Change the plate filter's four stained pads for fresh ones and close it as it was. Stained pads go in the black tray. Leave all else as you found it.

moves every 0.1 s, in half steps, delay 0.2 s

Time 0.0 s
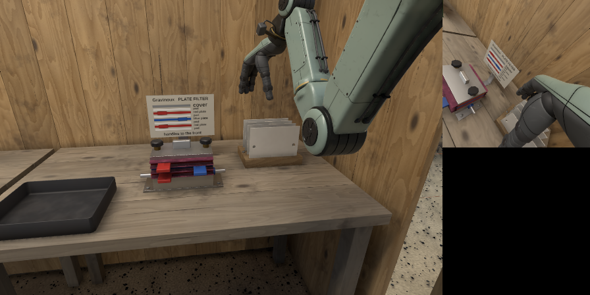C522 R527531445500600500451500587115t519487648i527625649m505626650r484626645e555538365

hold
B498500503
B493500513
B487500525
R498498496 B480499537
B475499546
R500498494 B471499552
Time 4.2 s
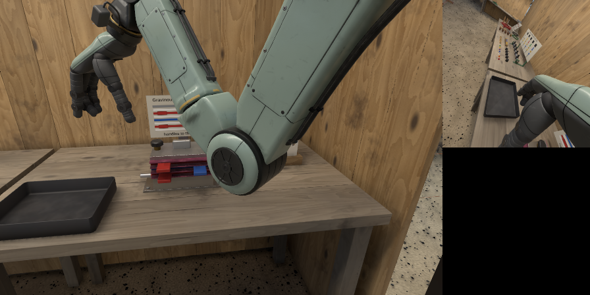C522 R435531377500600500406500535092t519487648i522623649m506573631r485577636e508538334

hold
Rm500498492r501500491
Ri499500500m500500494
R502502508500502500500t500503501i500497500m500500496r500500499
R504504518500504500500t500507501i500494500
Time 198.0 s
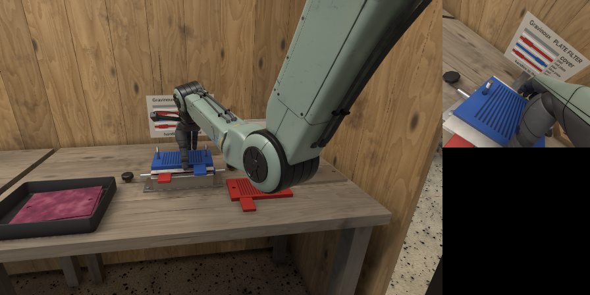C522 R467585441497600501487499599115t519480643i527633644m505633646r483633642e522541338

R502460500t500499500i500501500m500499501r501499501
R508444504t500503502i500498502m500496503r501496503
R518438512502500500500t500506504i500494504m500492504r500492504
R544440528508500500500t500510505i500490505m500490503r500490503
R570446543512500500500t500511503i500489503m500489501r500489501
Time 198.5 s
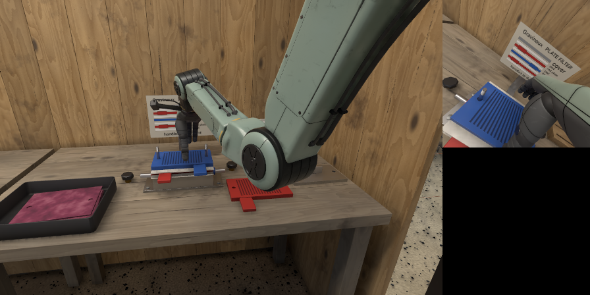C522 R469574442497600502487498599115t519482645i527631646m505629649r484629644e521540339

R587456555516500500500t500512502i500489502m500489500r500489500
R595468561520502500500i500490501m500489500r500489500
R597478561520502500500t500506500i500491500m500489500r500489500
R599484561520500500500t500506500i500490500m500489500r500489500
R599488563520500500500t500508500i500490500m500489500r500489500
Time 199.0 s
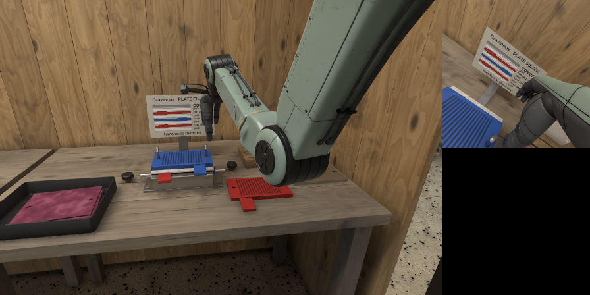C522 R493563458496598518488482598095t519498649i527614650m505611650r484611645e529540342

R601492563520502500500t500510500i500489500m500489500r500489500
R601494563516502500500t500511500i500489500m500489500r500489500
R599498563512502500500t500510500i500489500m500489500r500489500
R599498567508500500500t500510500i500489500m500489500r500489500
R599500567t500510500i500489500m500489500r500489500
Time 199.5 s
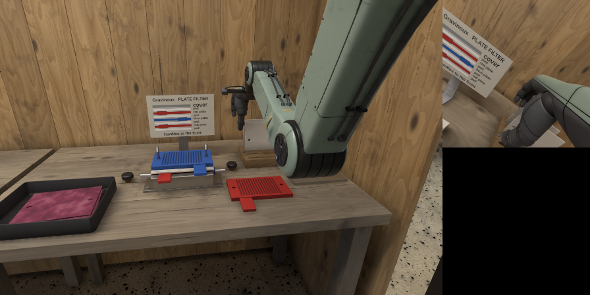C522 R521560476495594532488467594064t520512649i527597650m505593650r484593645e538539347

R593502561t500510500i500489500m500489500r500489500
R583506553t500510500i500489500m500489500r500489500
R560508539t500511500i500489500m500495500r500495500
R536510524t500511500i500494500m500495500r500495500
R514508510t500511500i500494500m500497500
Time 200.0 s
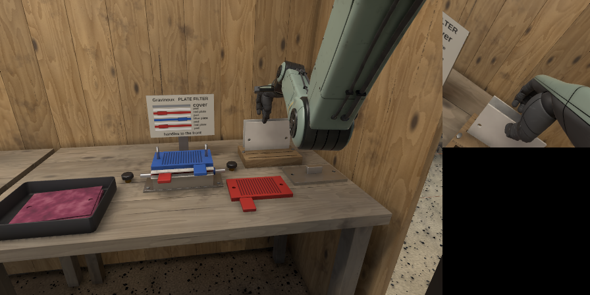C522 R544562492495594533488466593032t519527649i527579650m505577650r484577645e547532361

R502502502t501507498i500494498m500495499
Rt500501500i500498500m500499500
Rt500501500
R498502500t500508498i500497499m500498499
R498512498t500501500i501500500m501500500
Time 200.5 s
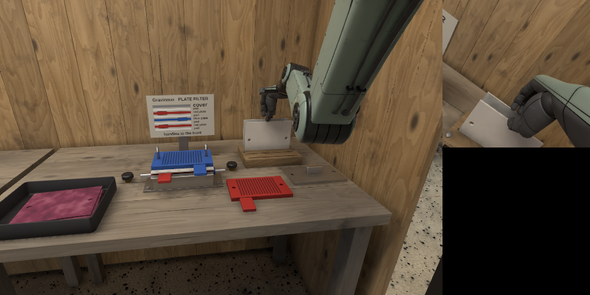C522 R546563493495594534488466593018t520536649i527574650m505574650r484574645e547531362

R500522496t499500500i500501500m500501500
R500526494m500501501
R500526494502502500500i500499500m500499500r500498500
R500522496t500503500i500496500m500495500r500495500
R500516498t500504500m500495500r500495500
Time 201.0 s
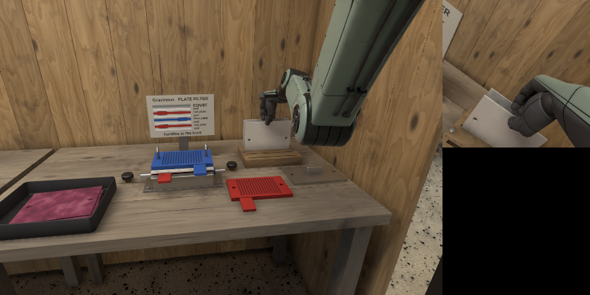C522 R546568493496594534489465593016t519539648i527574650m505574650r484574645e547532360

R500508500i500496500m500495500r500495500
Rt500503500i500495500m500495500r500495500
Rt500503500m500495500r500495500
Rt500503500i500495500m500495500r500495500
Rt500499500i500495500m500496500r500499500
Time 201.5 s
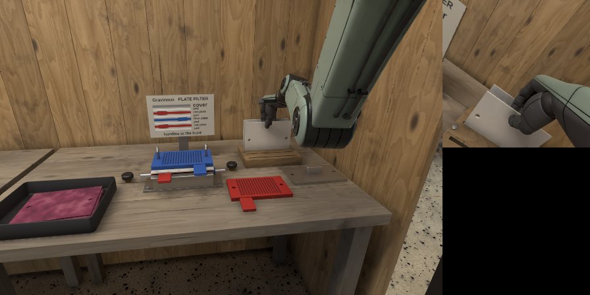C522 R546570493496594535489465593004t519543648i527567650m505566650r484566646e547532360

Rt501512496i500494497m500497498r500497499
Rt503526490i499488494m500495496r500496498
Rt505536484i499484492m501492495r501494498
Rt505533485i499483492
R500498500500500500500i499482492m501490495r501494497
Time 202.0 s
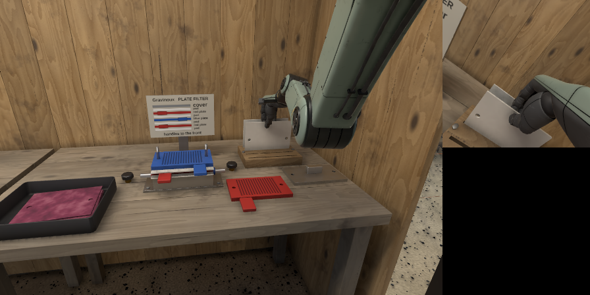C522 R546571492496594534488465593000t519546648i527563649m505564649r484565646e547532360

R498496502498500500500t504532485r501493497
R498492504490500498500
R500486504480500498500
R500476506472502498500
R500468506468502496500
R500458504474502496500
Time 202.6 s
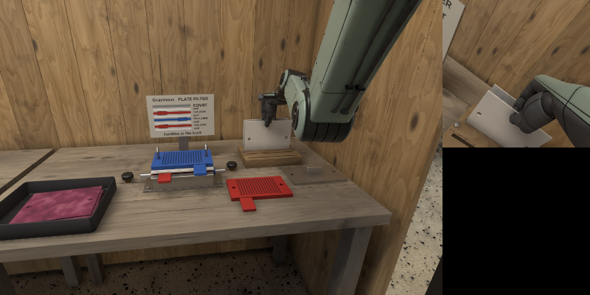C522 R546569493497597524487476596000t519546648i524563649m506563649r484564646e547527367

R500450500484502498500
R498436496492500498500
R496426490498496496500r500499500
R488426478500486490500
R478438462500478482500
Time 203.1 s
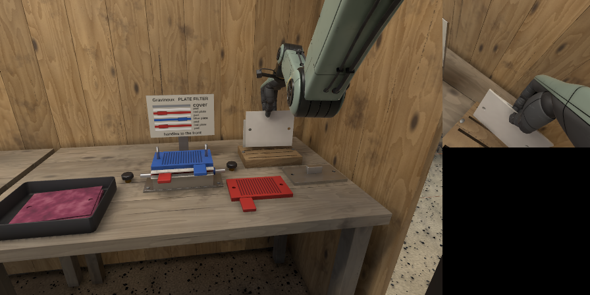C522 R546555492500600507487493599000t519546648i523563649m506562648r485560644e547520376

R469452450500468472500i503481492m500493497
R461466444498458464500
R457480442498452460500
R457490442498450460500t501534484i492487494m501492496r500495498
R457496442500452460500
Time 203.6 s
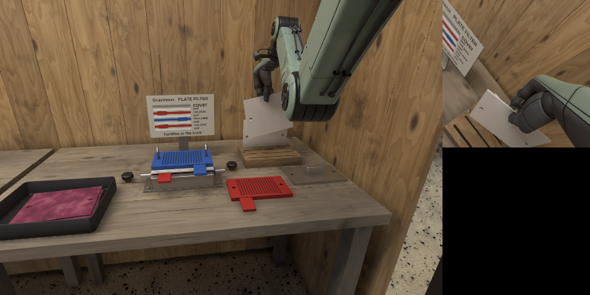C522 R540541480522597511458499591000t522545648i535561649m505562649r484563646e542524371

R455498443500452460500
R453504443500450460500t502532485i497481491
R453508443500450460500i499479490
R453510443500452458500
R451512445502452460500
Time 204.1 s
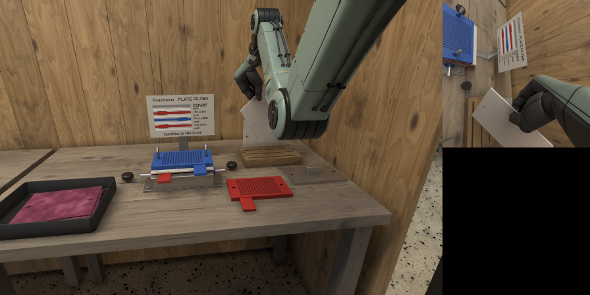C522 R529539465547583530425520563000t520547647i526565650m505562649r484560645e534532360

R451514445502450460500i504478490r500499500
R453516447502450460500
R453518449502452460500
R453518449502454460500
R451518451502454462500
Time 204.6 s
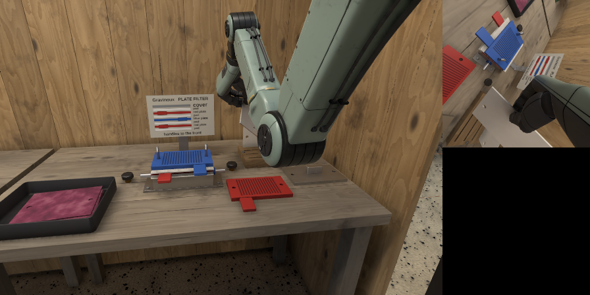C522 R516542451555561557418551526000t520547647i525565650m505562649r484560645e528539346

R451520453504452462500t502531486r501498499
R452522455504452460500
R452524457504454460500
R452524459504454462500
R452524461506452462500
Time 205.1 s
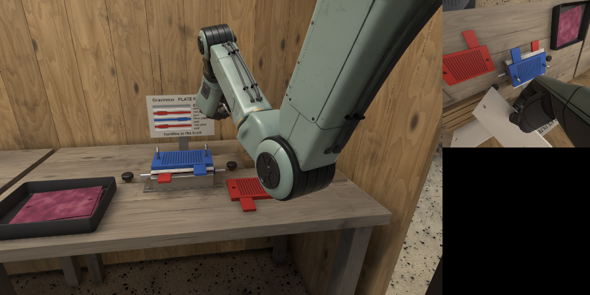C522 R502546439542538582439579495000t520547648i525565650m505562649r484560645e527544331

R452526465506452460500t501530485
R452526465506454460500
R448528467506454460500
R444534467506454462500
R440542469506460466500
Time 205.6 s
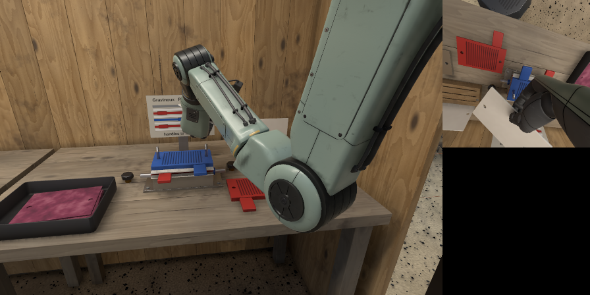C522 R487553430512522597479596481000t520547647i525565650m505562649r484560645e530546319

R440546473506470474500
R454540481504482484500
R474534490500492494500
R490520496
hold
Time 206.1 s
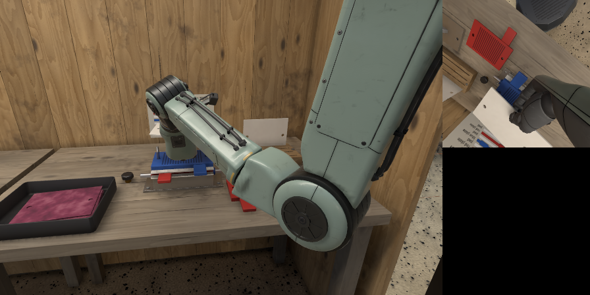C522 R471564423489517598509598484000t520547647i525565650m505562649r484560645e531547315

hold
R500498500500498500500t500530486r500499500
R500500500
hold
hold
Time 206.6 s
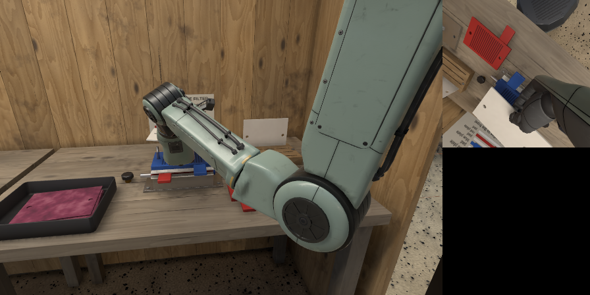C522 R470565423488517598509598484000t520547647i525565650m505562649r484560645e531547315

hold
R502512502496498492500
R502522502494496486500
R500524502494496486500
R500524502494498490500
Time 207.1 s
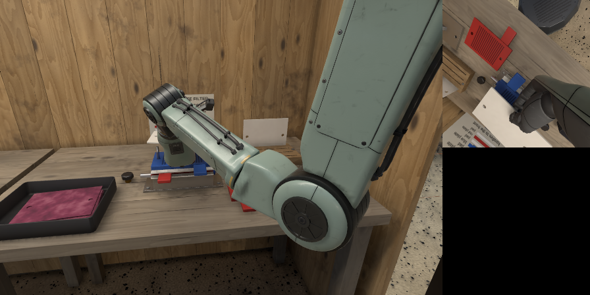C522 R471568423487520597515597481000t520547647i525565650m505562649r484560645e530547316

R500520502496500494500
R502516500
R500514498t499530486i501477489r500498499
R500514498
R500508500
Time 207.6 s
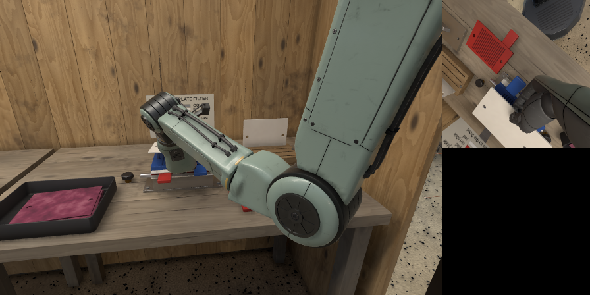C522 R471574423488524596520596479000t520547647i526565650m505562649r484560645e529546317

Ri499481491
hold
Ri497482492
Ri495485493
R500502500494500506500i496484492
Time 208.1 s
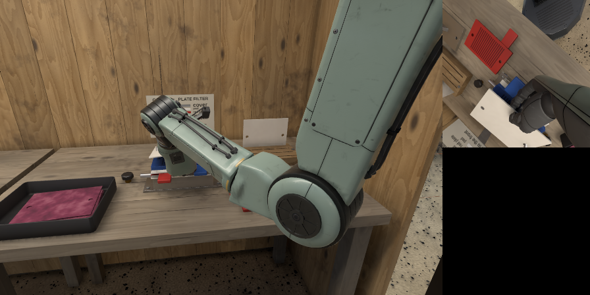C522 R471575423487524596520596479000t520547648i530564650m505563649r484561646e529546316

R498504500488500510500t500523491i499485494m500494497
R500506502486500506500t500508497i500494498m500498499r500499500
R500508504486500502500t500499500i501500500m501500500r500501500
R500508502i501500500m501501500
R500502500496500500500t500500499i501501500m500501500r500502500
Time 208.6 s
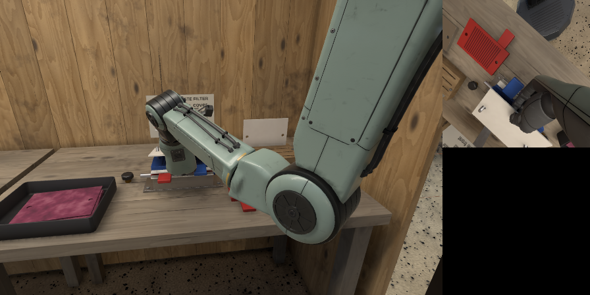C522 R471577423486533593515594469000t519545648i527565650m505563650r483561646e528546319

R500500500t500500499i500501500m500501500
R500498500500502502500t500498500i500503500m500503500r500503500
R500502494500506508500t500494500i500507499m500509499r500507500
R500506488498508514500t500494501m500507500r500509500
R502506486494506512500t501497501i499504500r500508500
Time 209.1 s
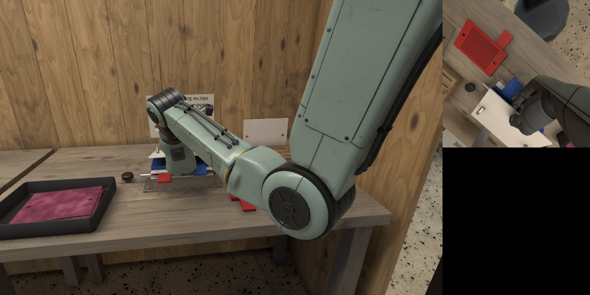C522 R471577423487534593512594467007t519542648i528569650m506568649r484566646e528546319

R502508490490504508500i499501501
R500512494482502502500
R500514498478500498500i500499500
R500516500480500498500
R500516496486500498500
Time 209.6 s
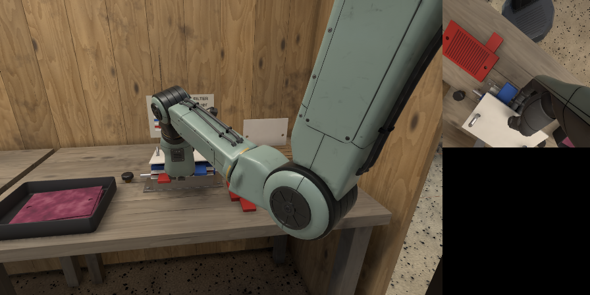C522 R471580420489545589506589455014t520539649i527573650m506573650r483574646e527546321

R502508490490500498500
R502504486
R502502490496500500500
hold
hold
